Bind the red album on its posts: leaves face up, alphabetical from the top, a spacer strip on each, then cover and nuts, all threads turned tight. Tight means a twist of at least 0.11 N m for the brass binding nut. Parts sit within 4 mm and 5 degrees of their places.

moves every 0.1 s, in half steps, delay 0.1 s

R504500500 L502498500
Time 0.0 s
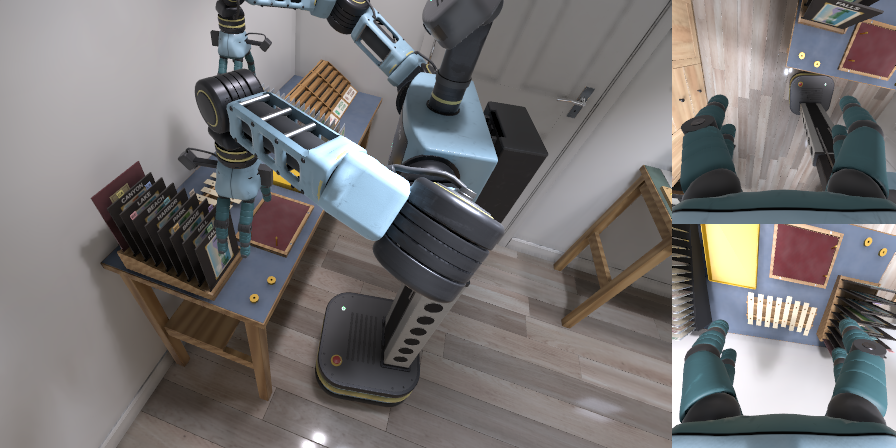C547 R447608464500600500486500401112t519434631i519566631m481566631r481434631e515566498 L472611349500600500514500599112t519566631i519434631m481434631r481566631e530557299

B500500503
B500501510
L504500500 B500503519
R502498498 B501504529
B501505539
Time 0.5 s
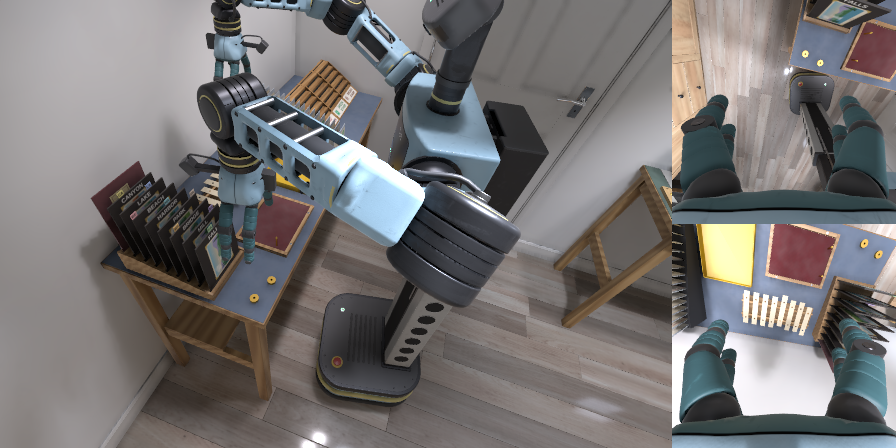C547 R444608457500600500492500400112t519434631i519566631m481566631r481434631e510566494 L475611343500600500508500600112t519566631i519434631m481434631r481566631e536557295

B501506547
B500507555
R504498500 B501507561
B501508567
B501509572
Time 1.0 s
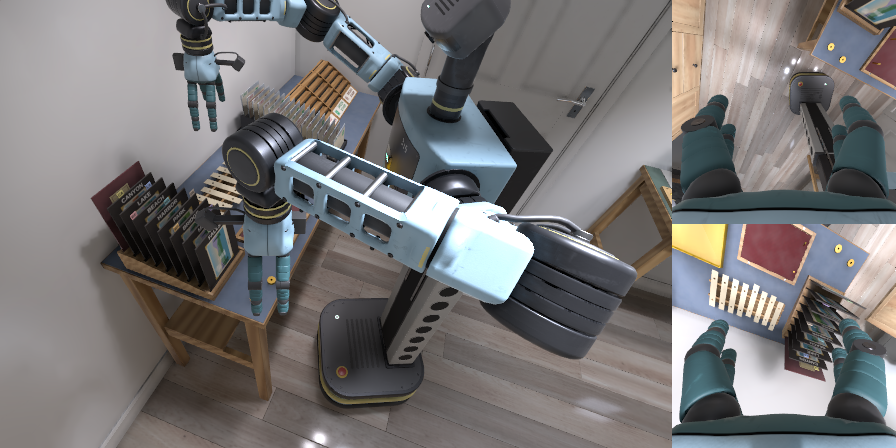C547 R436608427500600500511500401112t519434631i519566631m481566631r481434631e496566479 L488611321500600500489500599112t519566631i519434631m481434631r481566631e554557287

B500510576
B501510578
B501510579
B501510580
L502498504 B501509578
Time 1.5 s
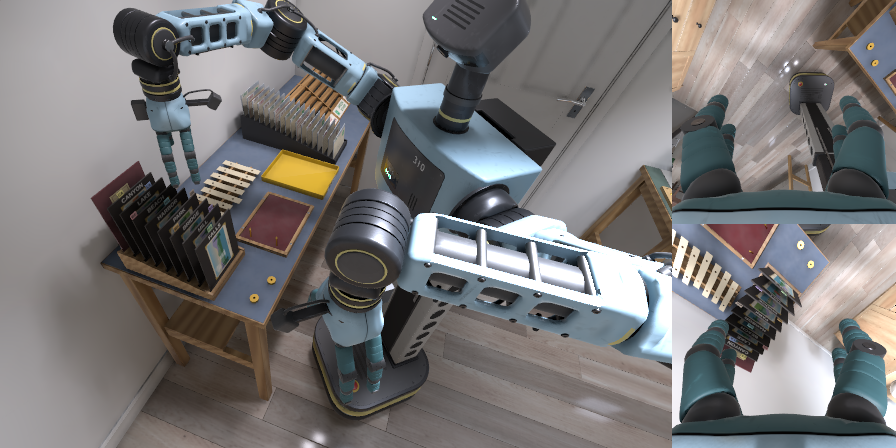C547 R435608379500600500539500408112t519434631i519566631m481566631r481434631e477566447 L516611294500600500460500592112t519566631i519434631m481434631r481566631e588557281

B501509575
B500509572
B500509567
B501508561
B501506554
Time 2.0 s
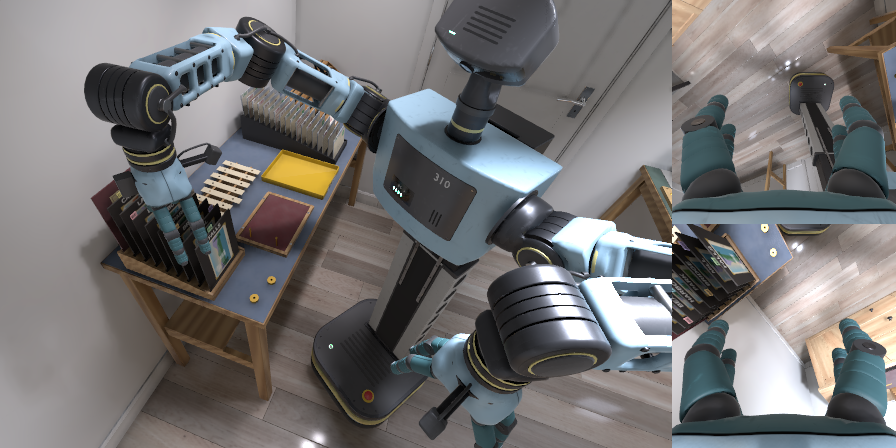C547 R447608337500600500563500422112t519434631i519566631m481566631r481434631e469566413 L549611277500600500437500578112t519566631i519434631m481434631r481566631e622557284

B501505547
B501505538
B501504529
B500502520
B500501510
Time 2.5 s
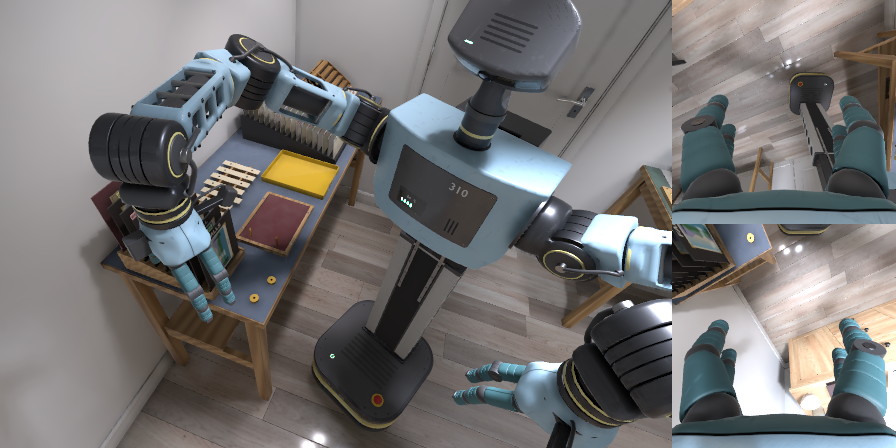C547 R458608316500600500574500433112t519434631i519566631m481566631r481434631e469566392 L568611271500600500426500567112t519566631i519434631m481434631r481566631e641557291

hold
hold
hold
hold
hold
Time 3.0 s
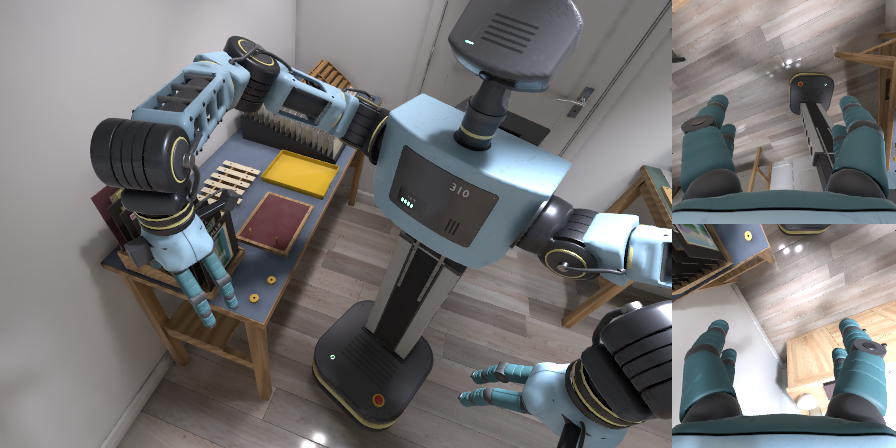C547 R459608315500600500575500433112t519434631i519566631m481566631r481434631e469566390 L569611271500600500425500566112t519566631i519434631m481434631r481566631e643557292

hold
R502504504 L502504502
R500518504e500520496 L500518504e496516498
R500534504e500536496 L500532504e496534500
R500540502e502544496 L500538502e496542500
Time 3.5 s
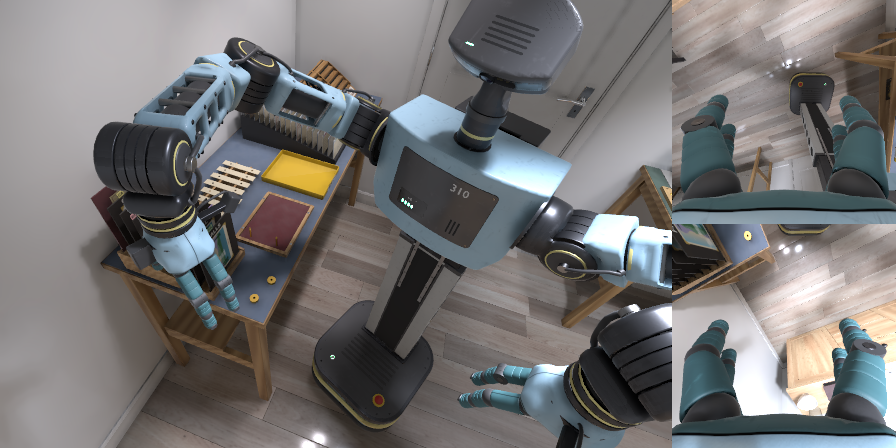C547 R459610315500600500575500433112t519434631i519566631m481566631r481434631e469566390 L569613271500600500425500566112t519566631i519434631m481434631r481566631e643558291

R502530502e502534496 L500530502e496532500
R502514502
hold
hold
hold
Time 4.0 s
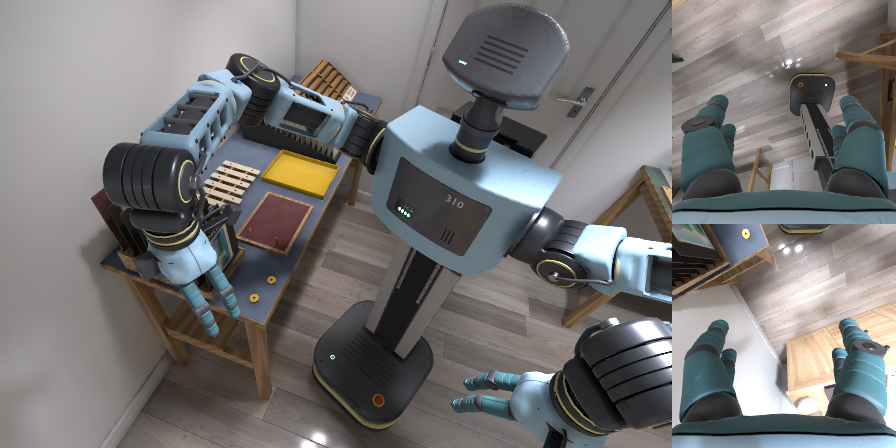C547 R459615314500600500575500433112t519434631i519566631m481566631r481434631e469572390 L569617271500600500425500566112t519566631i519434631m481434631r481566631e643564292

hold
hold
hold
R506506505500498498500
R512516505499492492500
R520528506499484484500e484532503
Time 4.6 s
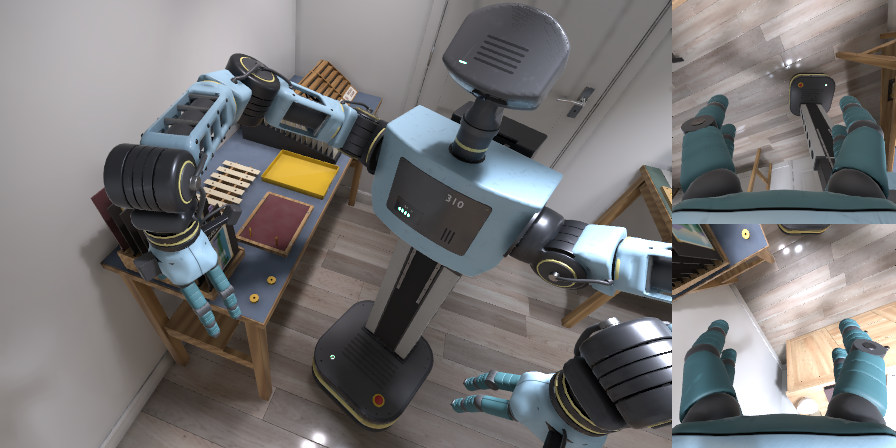C547 R460616315501600500576499435112t519434631i519566631m481566631r481434631e468573390 L569618271500600500425500566112t519566631i519434631m481434631r481566631e643564292

R527538508498478478500e474550504
R535548513496472472500e467564507
R539554517493468465500e464574517
R540556526487464461500e462586527
R535554535484464458500e461602535
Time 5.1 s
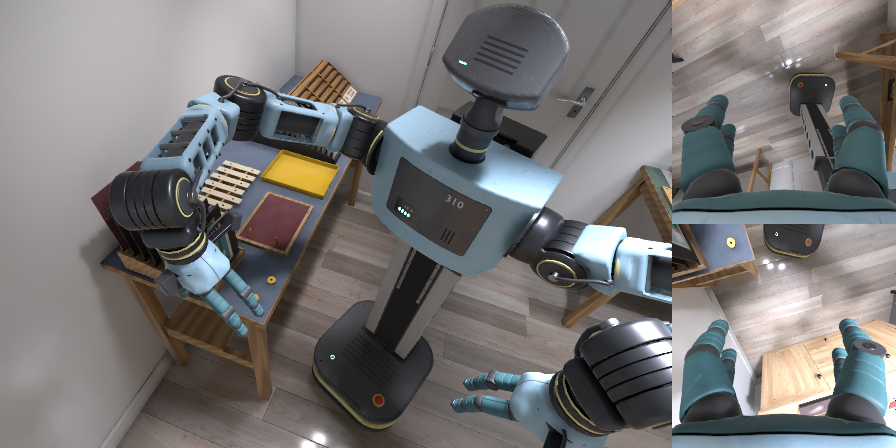C547 R467625316520598499585483450112t519434631i519566631m481566631r481434631e463582392 L569618271500600500425500566112t519566631i519434631m481434631r481566631e643564292

R526548546477464460500e464610547
R513544557473466462500e471614560 Le496496500
R500540570469470465500e479612574
R485536583466474471500e490610591 L502498502
R469532598466480481500e499596602
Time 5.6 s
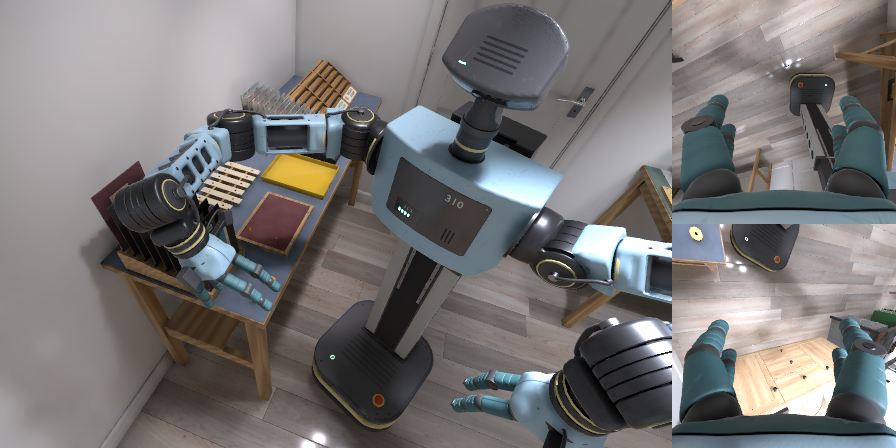C547 R471635327547588490585452478112t519434631i519566631m481566631r481434631e456605403 L569618271500600500425500566112t519566631i519434631m481434631r481566631e643564292

R460528611467484491500e510584613
R453526622470486503500e520566620
R450520630475488514500e528544621
R454514634482486524500e532520617
R460506633489484533500e534498611
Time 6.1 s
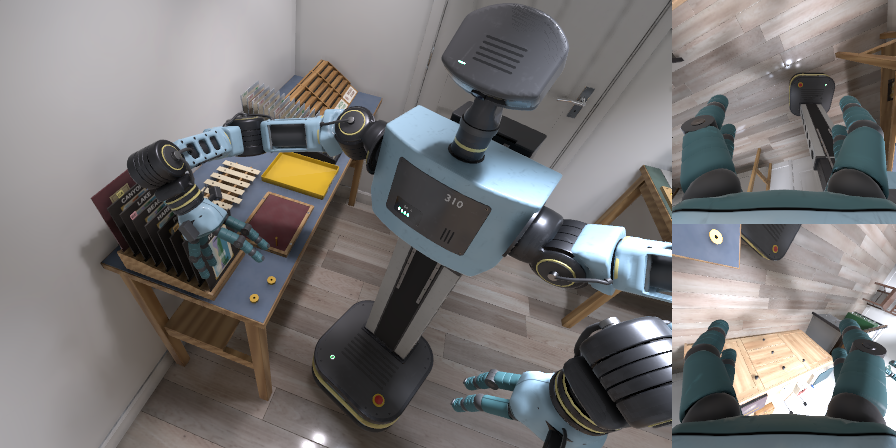C547 R462640351550583476586448500112t519434631i519566631m481566631r481434631e458622429 L569617272500600500425500566112t519566631i519434631m481434631r481566631e643564292

R469496626498478540500e533480599
R478486615506474545500e531462585
R487480599512468545500e526450569
R497476584516464546500e522444552
R504474567520460544500e517438540
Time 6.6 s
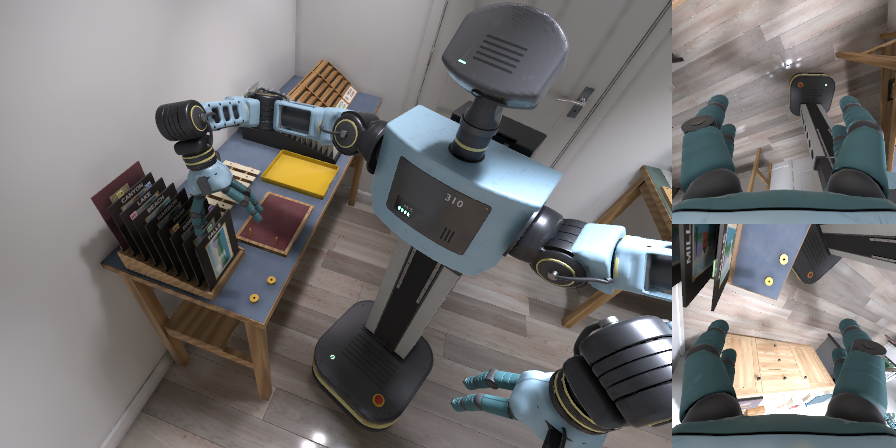C547 R455639376527595482596476517112t519434631i519566631m481566631r481434631e466617451 L569617272500600500425500566112t519566631i519434631m481434631r481566631e643564292

R510474551521458540500e512436525 Le496498500
R513476537521458534500e507438517
R516478525522462528500
R515482515518466524500
R515486509516470520500
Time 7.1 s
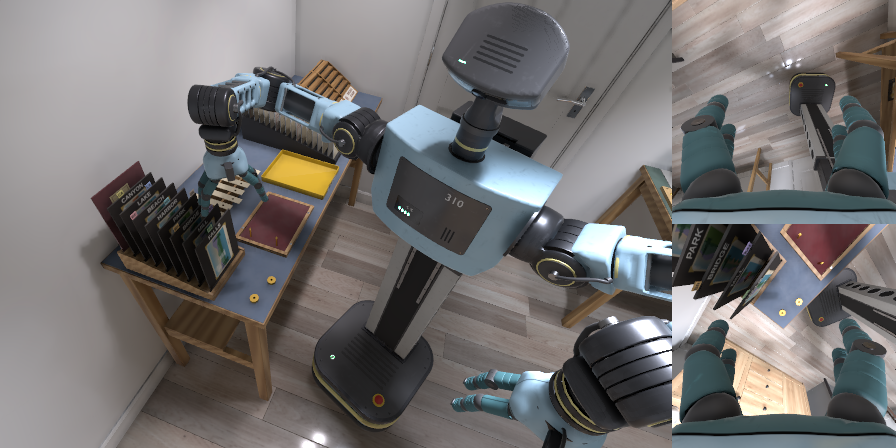C547 R457634386502600501590497543112t519434631i519566631m481566631r481434631e468605456 L569617272500600500425500566112t519566631i519434631m481434631r481566631e643564292

R511488507511476513500e499472494
R508492505507484509500
hold
hold
hold
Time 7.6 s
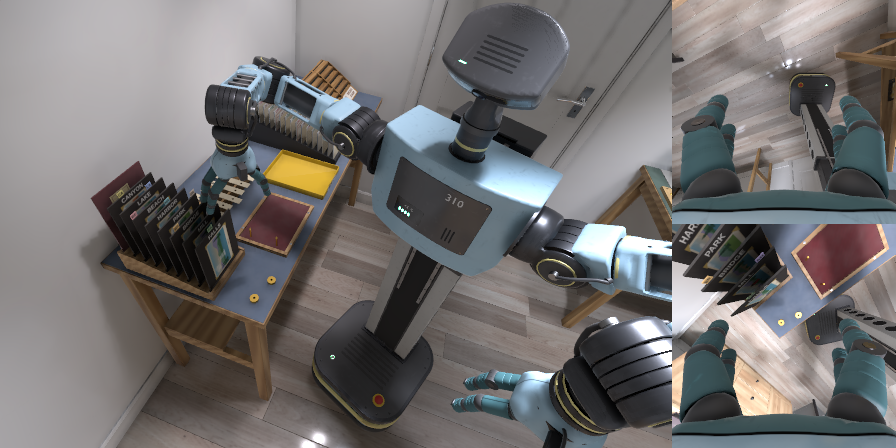C547 R458632387493599508583501555112t519434631i519566631m481566631r481434631e468599456 L569617271500600500425500566112t519566631i519434631m481434631r481566631e643564292

hold
hold
hold
R504498502
R506498503
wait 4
R490498501498502500500
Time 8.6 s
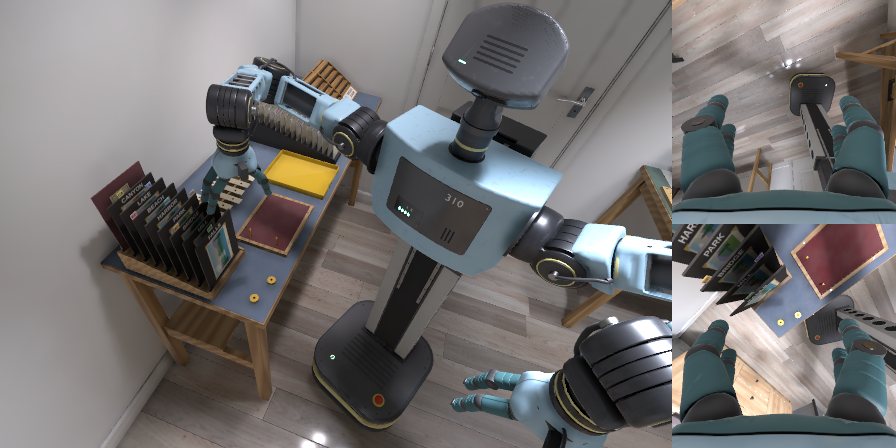C547 R458632387493599508583501555112t519434631i519566631m481566631r481434631e468599456 L569617271500600500425500566112t519566631i519434631m481434631r481566631e643564292

R458494502490508503500
R404494516480518504500
R347502551473532508500e516572523
R307520616475550508500e531586533
R300548699485566507500e554588549
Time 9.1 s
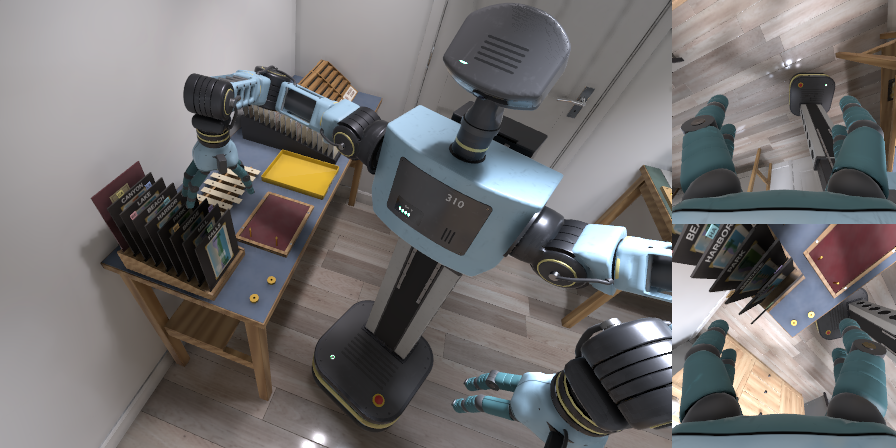C547 R445631388492600498588508547112t519434631i519566631m481566631r481434631e469606457 L569617271500600500425500566112t519566631i519434631m481434631r481566631e643564292

R334570770498574504500e569580556
R393580798508572499500e575562557
R453570763514560497500e566538548
R490544678514540497500
R504520591
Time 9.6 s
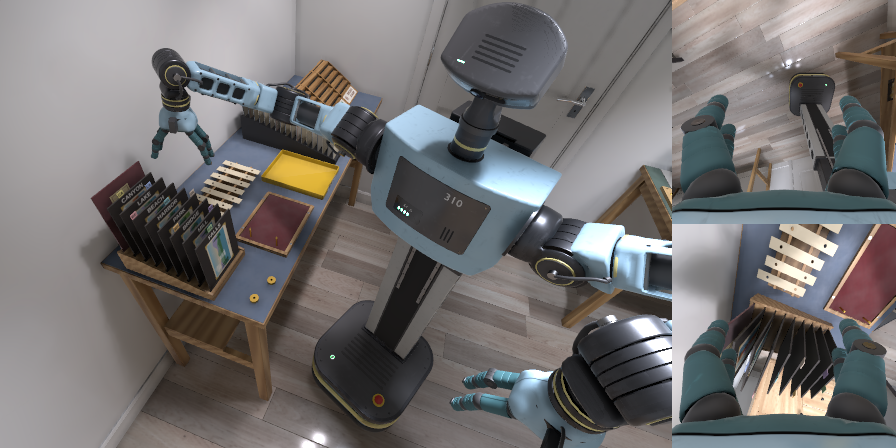C547 R413644438491600497600509501112t519434631i519566631m481566631r481434631e481621468 L569617272500600500425500566112t519566631i519434631m481434631r481566631e643564292

hold
R501500508
hold
hold
hold
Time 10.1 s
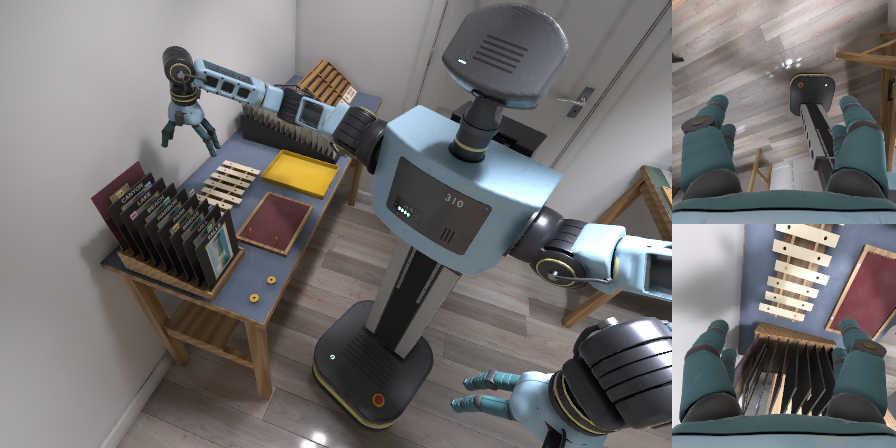C547 R413647449492600502599508493112t519434631i519566631m481566631r481434631e484623469 L569617271500600500425500566112t519566631i519434631m481434631r481566631e643564292

L506500501500498502500
L510504495501494508500
L515510489504486520500e542534502
L517516485507478533500e562554505
L511524491512474545500e576580505
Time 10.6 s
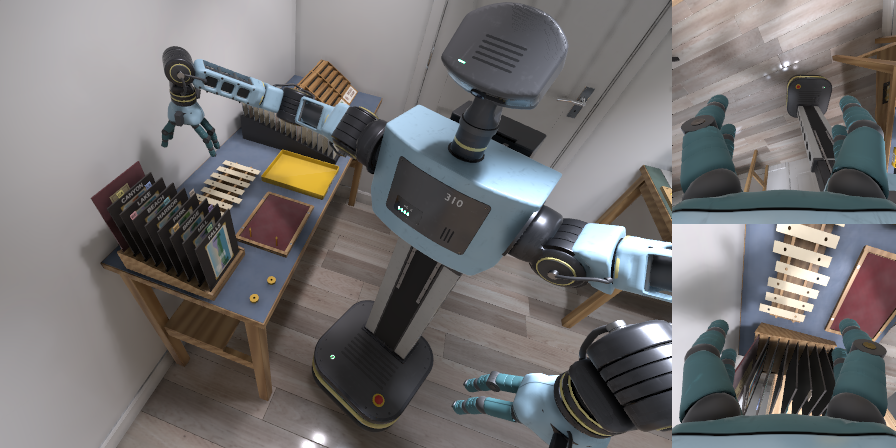C547 R413647449492600503599508493112t519434631i519566631m481566631r481434631e485623470 L569618271496600501423496564112t519566631i519434631m481434631r481566631e646566292

L494530503517474554500e574608499
L464532523523480562500e561630489
L430528548526490565500e536644477
L399514575530502565500e505646464
Re500502500 L381496602529512561500e474636456
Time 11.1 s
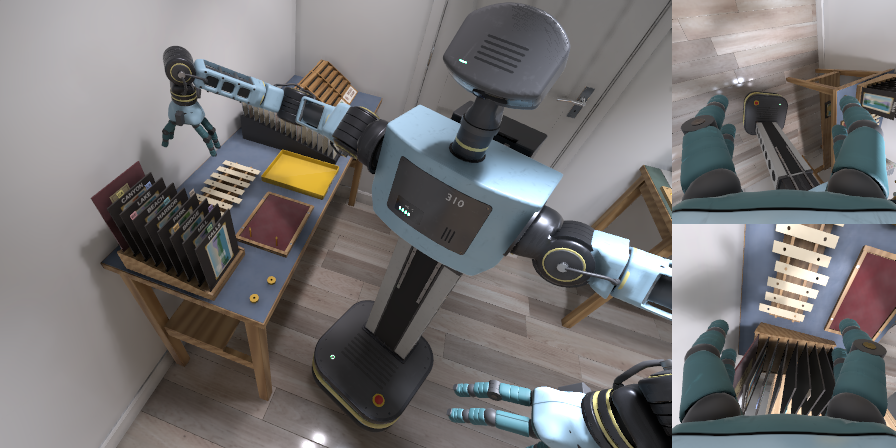C547 R413647449492600503599508493112t519434631i519566631m481566631r481434631e484622469 L562624275452587512425452546112t519566631i519434631m481434631r481566631e660595289

L381478616527520555500e454616452
L395466623522526546500e436590452
L420466611517526536500e443558463
L448472584510520525500e456534474
L476482548
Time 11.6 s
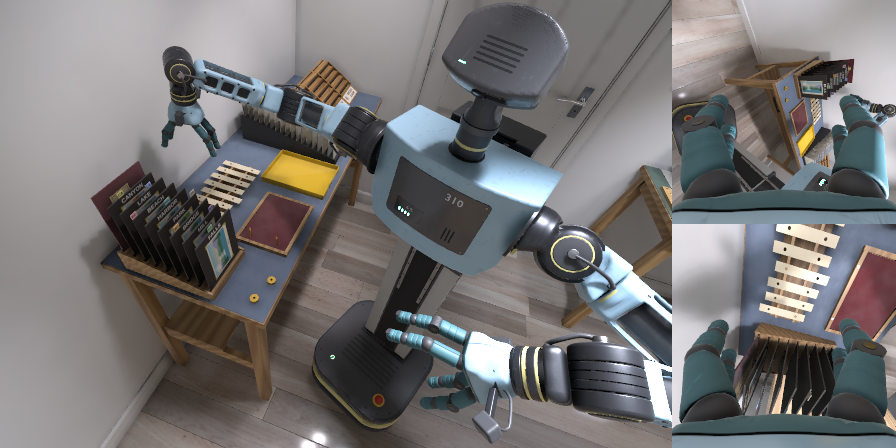C547 R413647449492600503599508493112t519434631i519566631m481566631r481434631e485622469 L539619299430562535454423544112t519566631i519434631m481434631r481566631e649614280

hold
L501498506502502502500
hold
hold
hold
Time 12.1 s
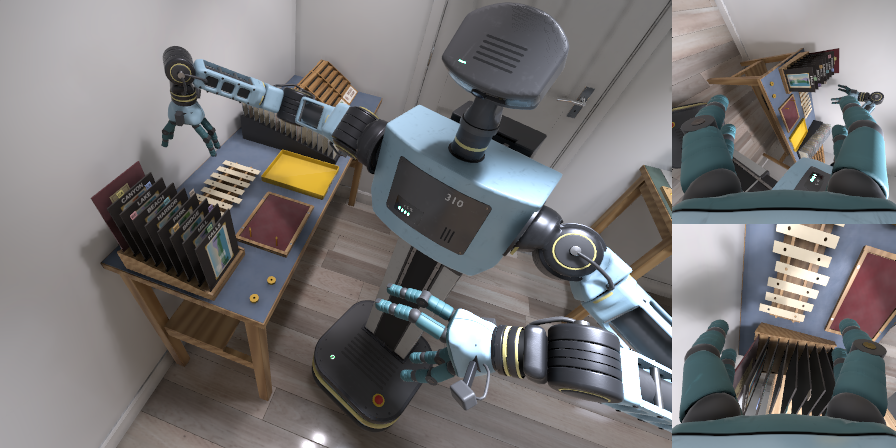C547 R413647449492600503599508493112t519434631i519566631m481566631r481434631e484623469 L537618303428559538459421545112t519566631i519434631m481434631r481566631e647615279

hold
hold
L506498501
hold
L506498501
hold
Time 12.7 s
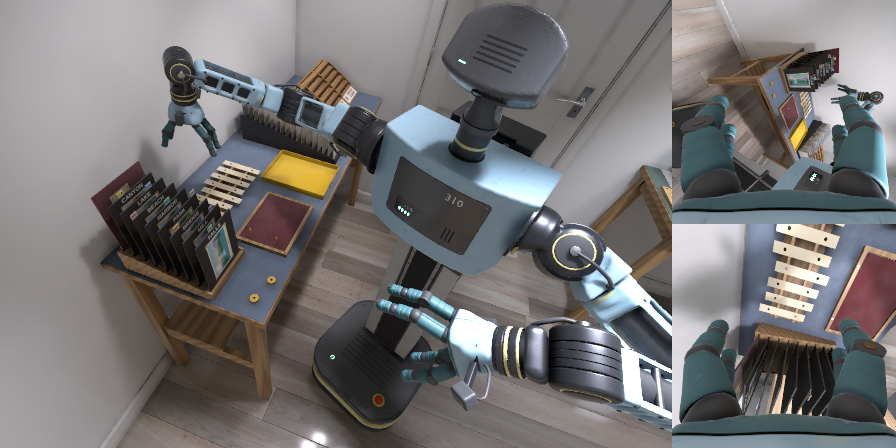C547 R413647449492600503599508493112t519434631i519566631m481566631r481434631e484623469 L537618303428559538459421545112t519566631i519434631m481434631r481566631e648615279

hold
L504500500
L500500498500500502500
L489500493499500506500
L467500487497502514500
L439502481492504523500e453534482
L408504476487506531500e430546476
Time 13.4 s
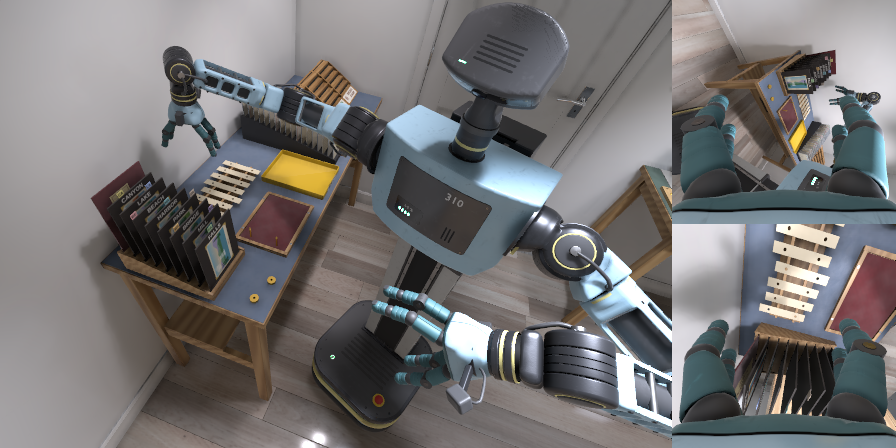C547 R413647449492600503599508493112t519434631i519566631m481566631r481434631e484623469 L534618301426555538463419546112t519566631i519434631m481434631r481566631e646616279

L379512481483508539500e408550474
L352522497474512542500e380556475
L329532523466516545500e357556483
L314540560454520546500e336546494
L308546602442526547500e325534509
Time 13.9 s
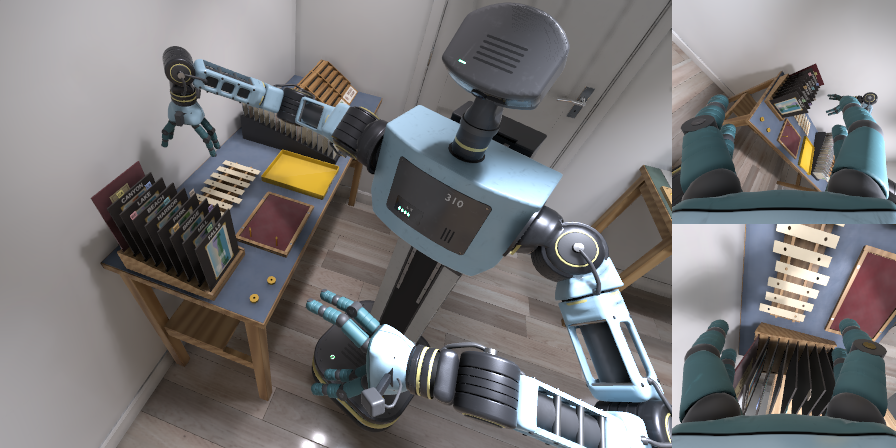C547 R413647449492600503599509493112t519434631i519566631m481566631r481434631e485623469 L504621300416539538491421561112t519566631i519434631m481434631r481566631e624628274

L317550642432530548500e319518524
L334550678421536549500e322504541
L362550703415540551500e330492555
L393546711415544553500e348484567
L426542706417546551500e369476571
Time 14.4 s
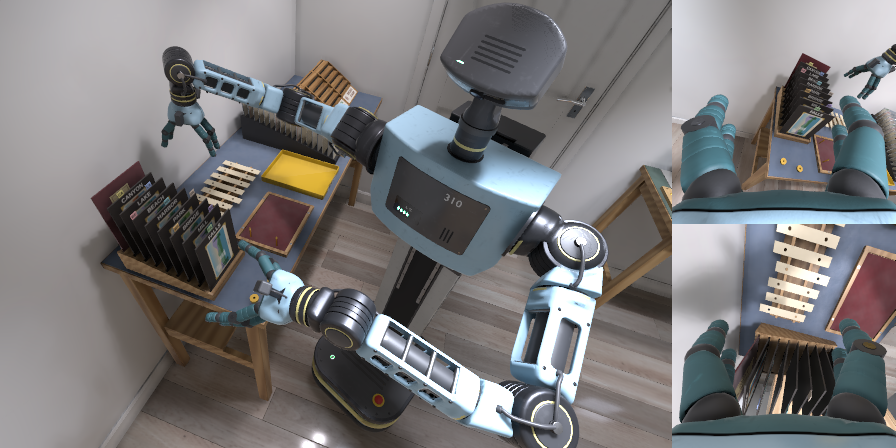C547 R413647450492600503599508493112t519434631i519566631m481566631r481434631e485623470 L467632334415530542532466589112t519566631i519434631m481434631r481566631e586631279

L451538686426544548500e391474571
L474534658436538541500e414476563
L489528620453530532500e439480549
L497518576470520521500
L503508538485510511500
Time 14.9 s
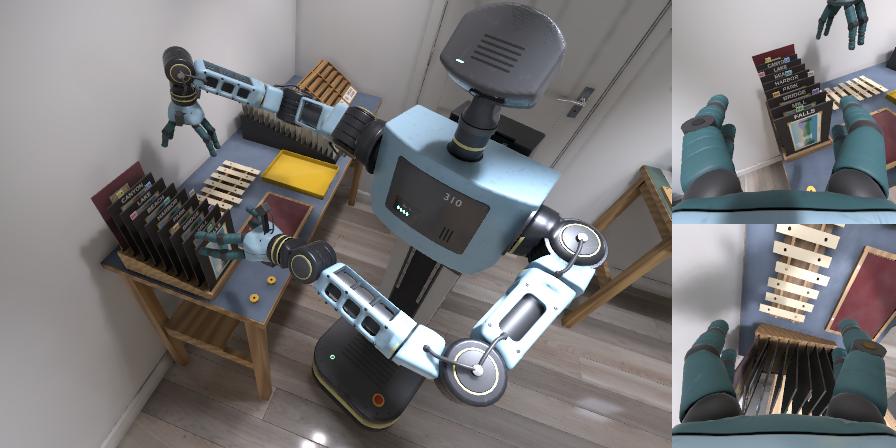C547 R413647450492600503599508493112t519434631i519566631m481566631r481434631e485623470 L457640370420527553559524577112t519566631i519434631m481434631r481566631e563626294

hold
hold
hold
hold
R504498496t500512500i500488500m500488500r500512500 L506502501497502492500t500495500i500505500m500505500r500495500
R505498490500502500500 L510506501494502481500
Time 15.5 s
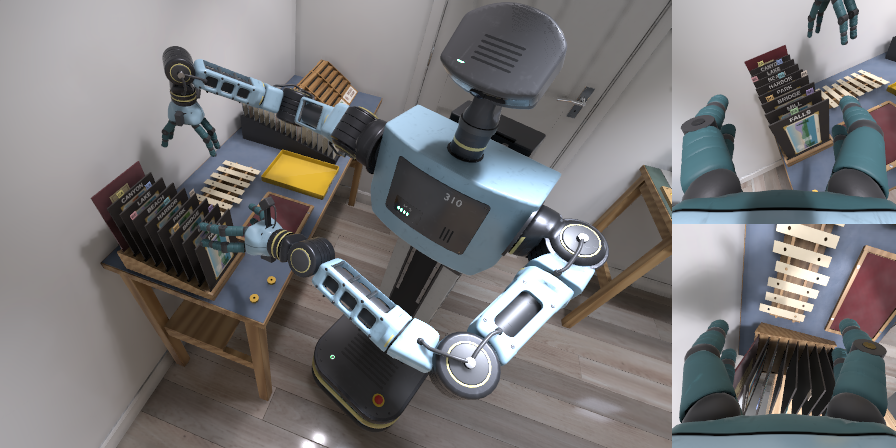C547 R413647449492600503599508493112t519434631i519566631m481566631r481434631e485623470 L458641372420527553560527576112t519566631i519434631m481434631r481566631e562626295

R508498481500504500500t500511500i500489500m500489500r500511500 L518512502489502463500t500495500i500505500m500505500r500495500
R508498473500504500500t500510499i500490499m500490499r500510499 L524518502485502446500t500495500i500505500m500505500r500496500
R509496469500506500500t500511500i500489500m500489500r500511500 L528522502482504434500t500495500i500505500m500505500r500495500e466402525
R509496465498506500500t500511500i500489500m500489500r500511500 L530526503480506432500t500495500i500505500m500505500
R509496463498506500500t500512500i500489500m500489500r500511500 L538532507481514442500t500496500i500504500m500504500r500496500
